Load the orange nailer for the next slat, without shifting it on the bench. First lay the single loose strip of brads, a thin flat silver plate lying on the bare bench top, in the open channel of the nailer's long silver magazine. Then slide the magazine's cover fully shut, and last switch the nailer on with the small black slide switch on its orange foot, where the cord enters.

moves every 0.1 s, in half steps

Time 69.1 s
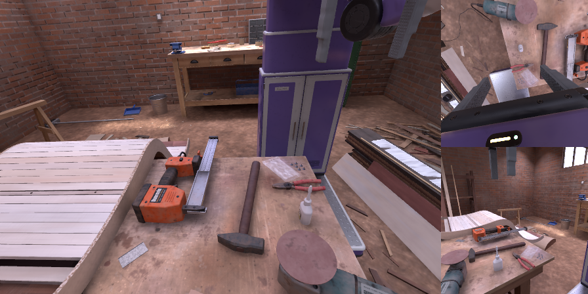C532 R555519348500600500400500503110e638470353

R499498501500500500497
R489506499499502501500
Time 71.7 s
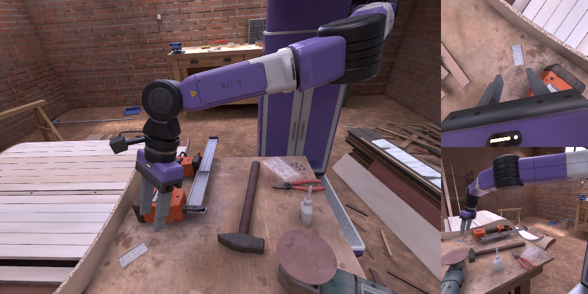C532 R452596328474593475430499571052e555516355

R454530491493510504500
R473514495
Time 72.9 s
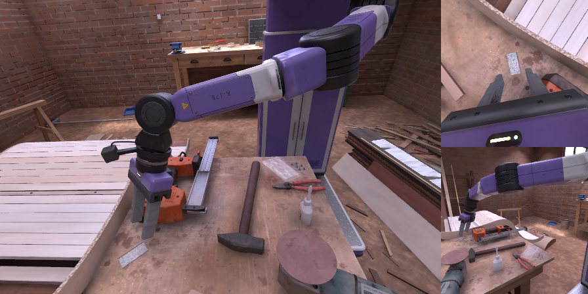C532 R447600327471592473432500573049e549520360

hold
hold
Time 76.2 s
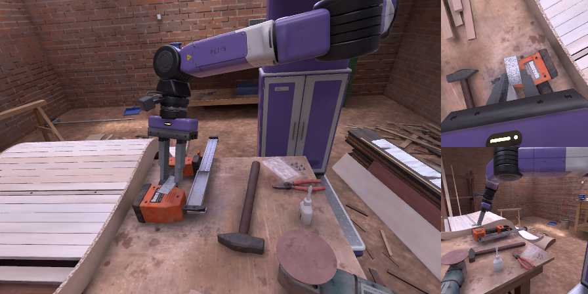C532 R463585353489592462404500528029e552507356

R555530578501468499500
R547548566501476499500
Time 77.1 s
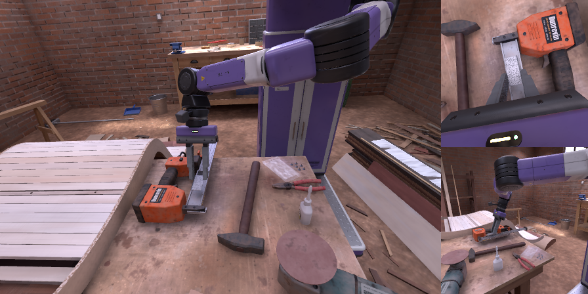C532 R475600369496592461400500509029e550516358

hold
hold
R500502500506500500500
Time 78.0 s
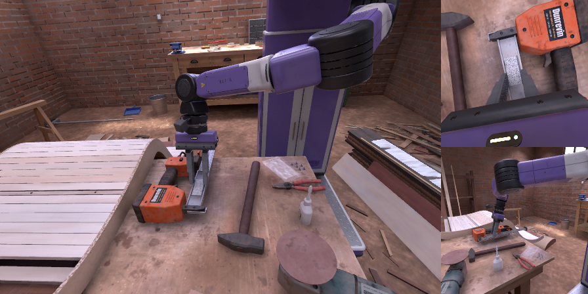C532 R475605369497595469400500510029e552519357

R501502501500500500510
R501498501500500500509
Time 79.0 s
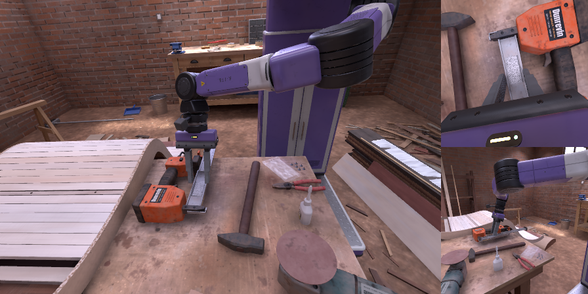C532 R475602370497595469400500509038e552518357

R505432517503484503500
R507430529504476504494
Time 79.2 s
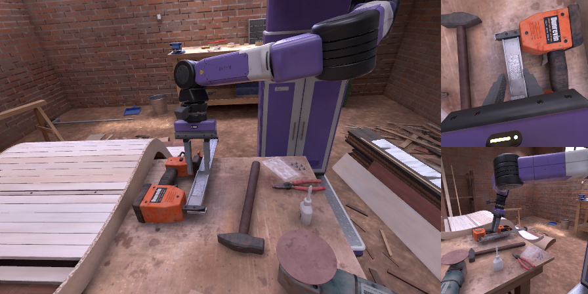C532 R475595372498595470400498501038e553515356

R507452543506470503500
R506478548506466503488
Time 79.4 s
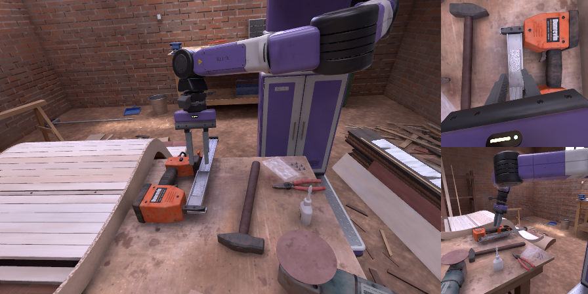C532 R476591377500596472401497489025e551512357

R509492554507466505500
R510496556507466505495
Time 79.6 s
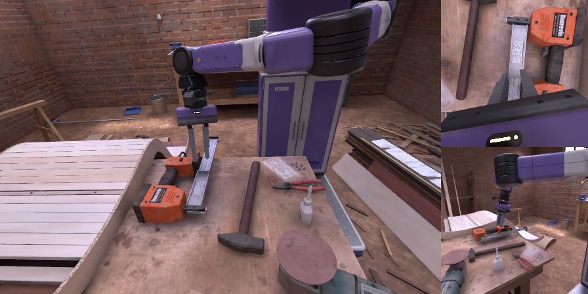C532 R477590383502597474403496476020e550513358

R509498557507464505500
R507498558505464506495e485522513
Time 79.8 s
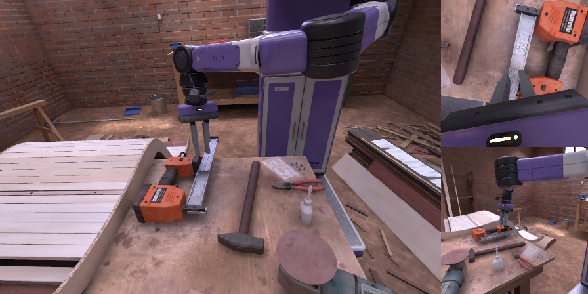C532 R478590389503597477407494463015e548514360

R509498560507466505500
R510498559507466505494
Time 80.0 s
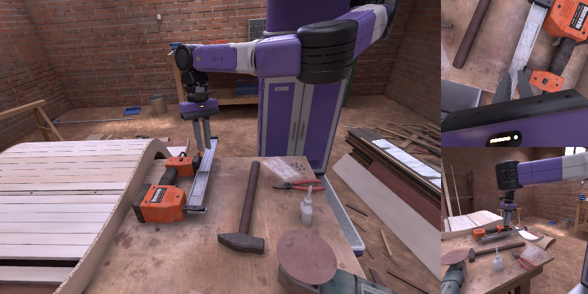C532 R478590394504598479411494454016e546517361

R509498557506466503500
R509500557507466505500
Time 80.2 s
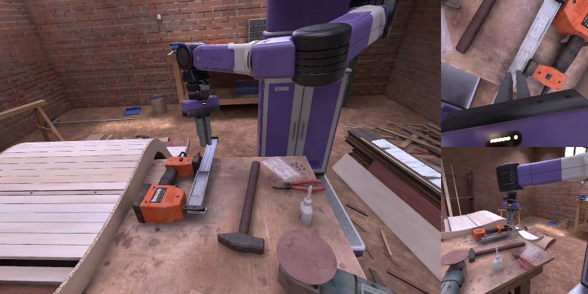C532 R479591402505598483420494440010e545518363

R509498557505466506500
R509498557505466506490
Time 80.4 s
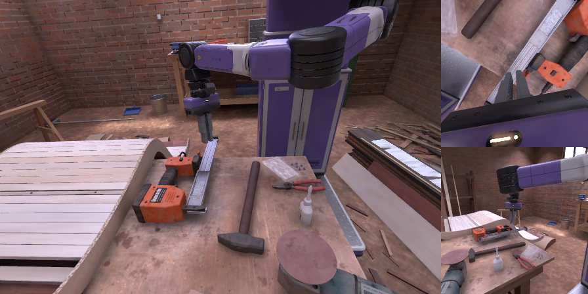C532 R480591408505599485429493430000e543520364

R509498560507466505500
R509498560507464505500
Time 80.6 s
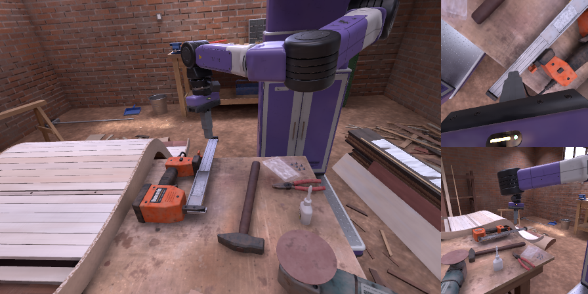C532 R481591413505599488436494423000e542522366

R507500561507464505500
R507502564507466505500
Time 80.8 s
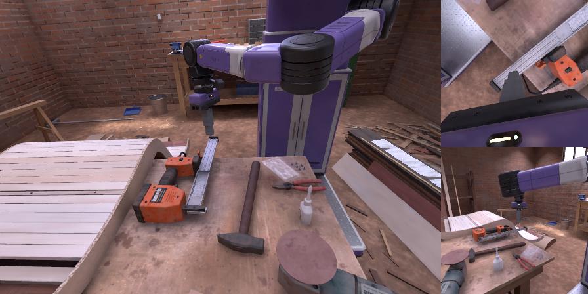C532 R481591421505600492451495413000e540523368

R507502567507466505500e485526522
R507502570505466506500
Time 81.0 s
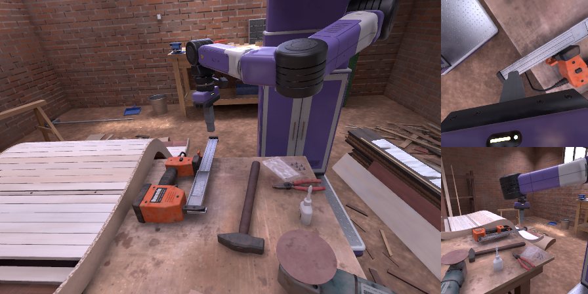C532 R482591428504600494463496407000e539526370

R507504567505466506500
R507504564507466505500
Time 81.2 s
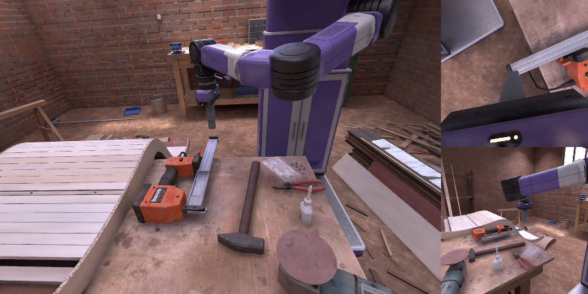C532 R482592436502600497475497403000e537528373

R507508556507468505500
R505518544506474503500
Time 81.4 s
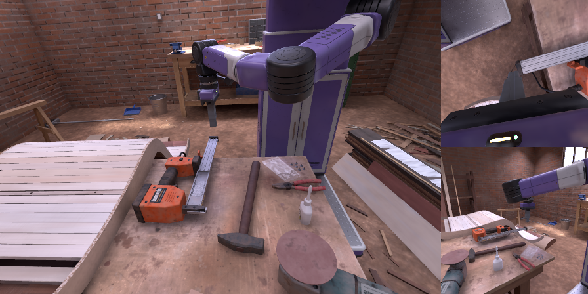C532 R483593440501600499484499401000e535530375

R503536527503486503500
R502552514
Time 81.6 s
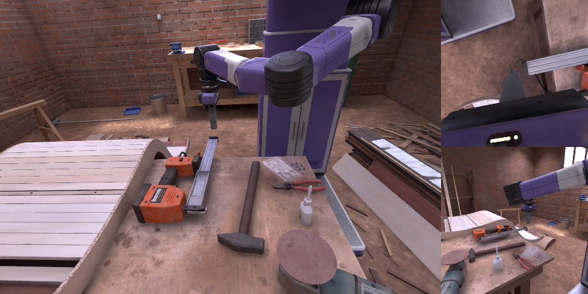C532 R483597443500600500490500400000e535533376

R501552504
R500540500
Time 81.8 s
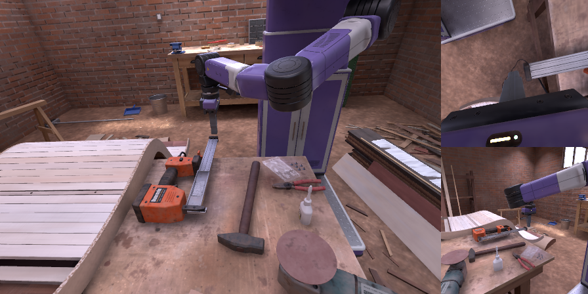C532 R483604444500600500490500400000e536536377

R501520499
R501504499
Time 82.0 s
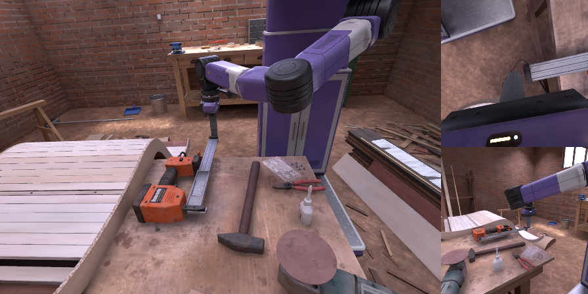C532 R483606444500600500490500400000e536538377

hold
hold
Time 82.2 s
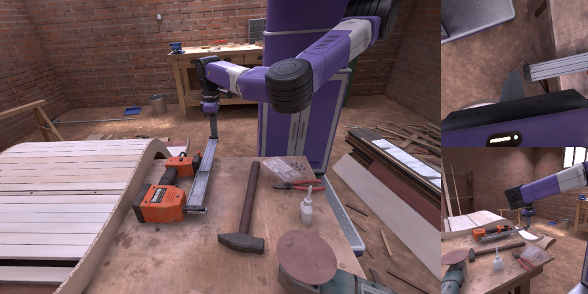C532 R483606444500600500490500400000e536538377

R501498486
R497498470
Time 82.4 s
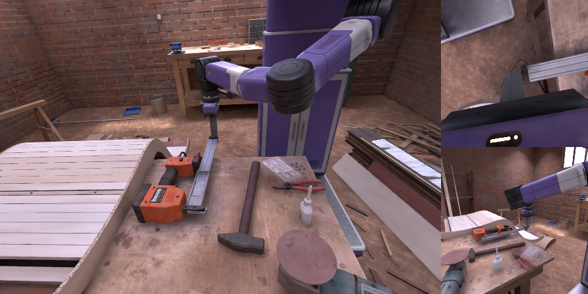C532 R483606441500600500490500400000e537538376

R498498456
R497498446e525502474
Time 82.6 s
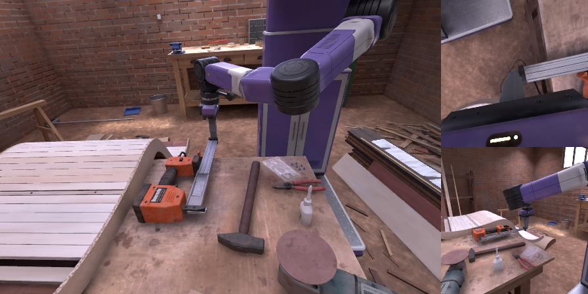C532 R483606437500600500490500401000e539537374

R496498433
R494498425
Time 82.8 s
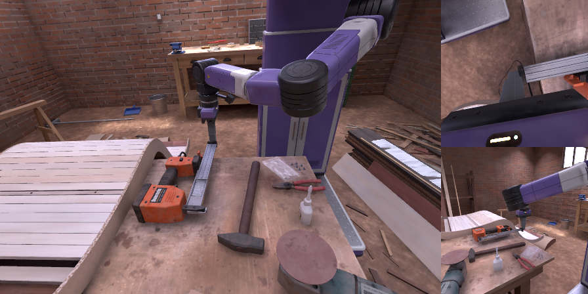C532 R482606429500600500490500401000e542538371

R494498422
R492498423
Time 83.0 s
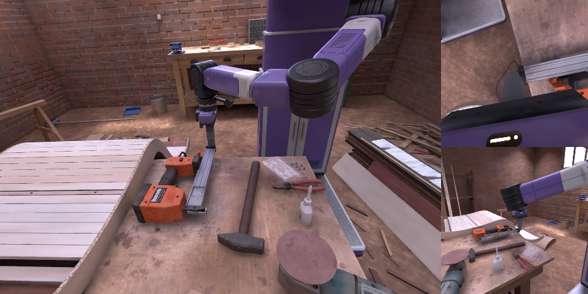C532 R481606423500600500490500401000e546537367

R493498427
R494498435
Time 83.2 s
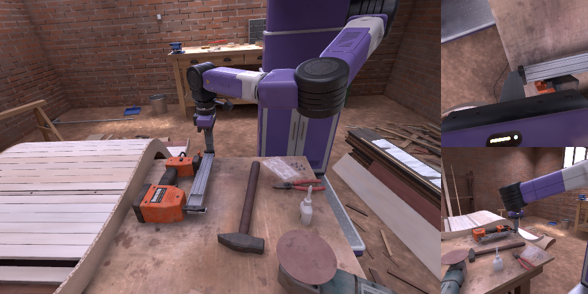C532 R480606413500600500490500401000e549536364

R497498452
R499498466
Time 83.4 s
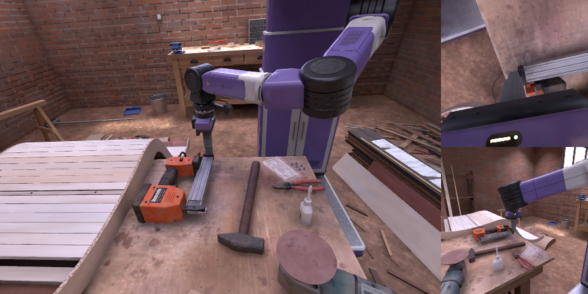C532 R480606409500600500490500401000e551535362

R500498476
R501498480
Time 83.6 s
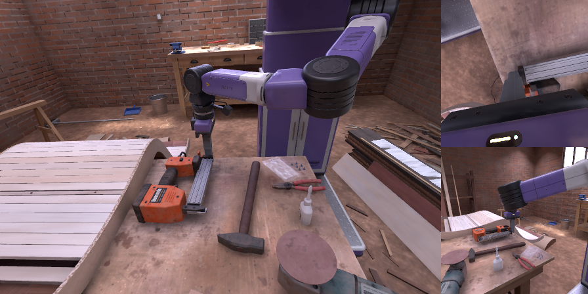C532 R480606407500600500490500401000e552534361

R501498489
hold
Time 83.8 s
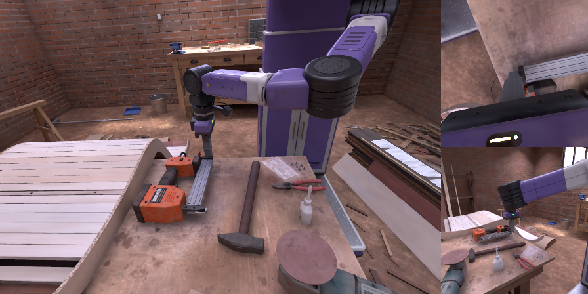C532 R480606405500600500490500401000e552534361

hold
R501498499
hold
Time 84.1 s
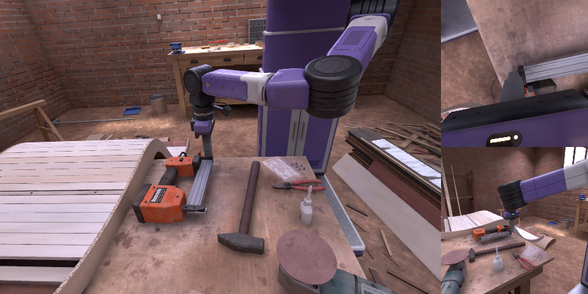C532 R480606405500600500490500401000e552534361

hold
R500498500
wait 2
R500498500
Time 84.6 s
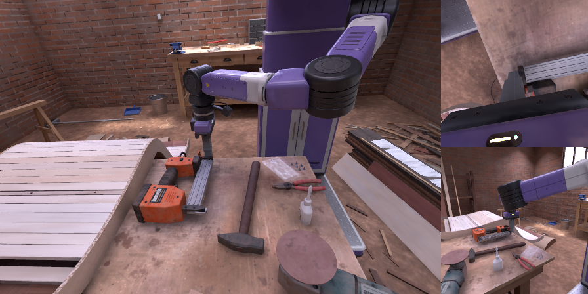C532 R480606405500600500490500401000e552534361

R500498497
hold
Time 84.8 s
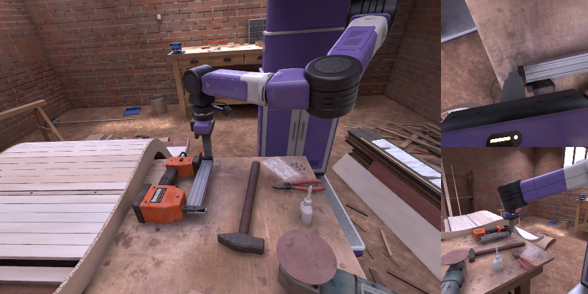C532 R480606405500600500490500401000e552534361

hold
R503480506
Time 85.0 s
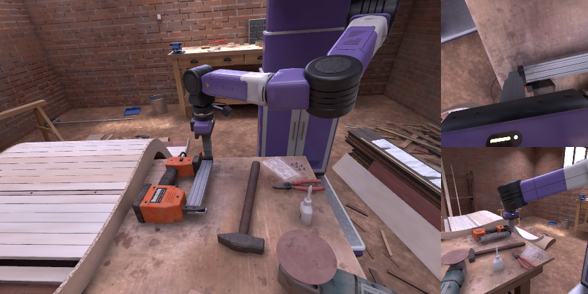C532 R480606405500600500490500400000e552534361

R503464506
R496454493
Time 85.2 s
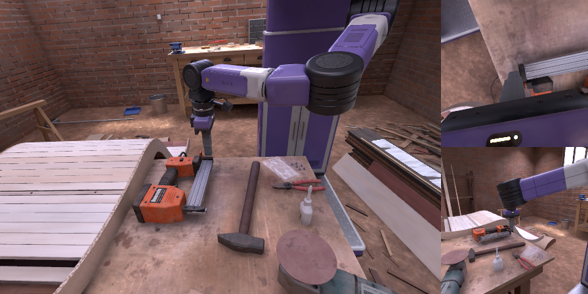C532 R480602405500600500490500401000e552532360

R487456474e500484494
R468466459e493486501
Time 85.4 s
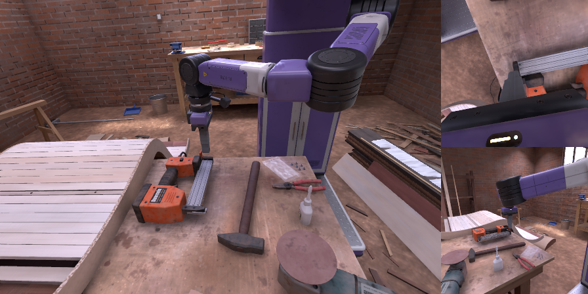C532 R477597401500600500490500400000e552530360

R451480452e481482509
R441492462
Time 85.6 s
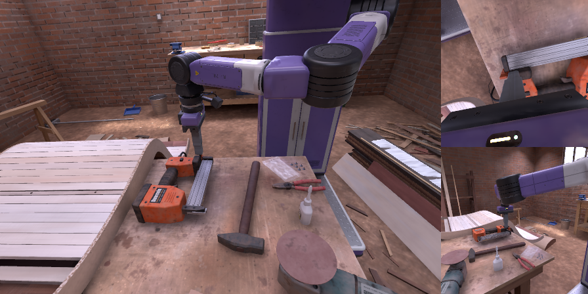C532 R471596395500600500490500400000e550528361

R442502475
R457512488
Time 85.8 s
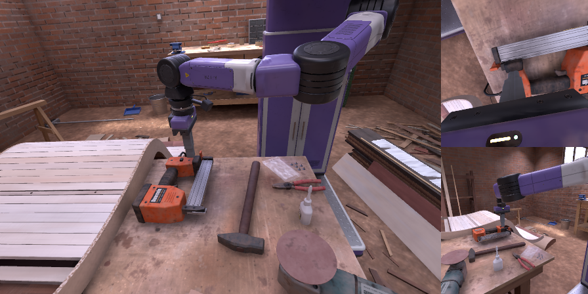C532 R465597393501600500490500400000e546527363

R476518497
R492514500
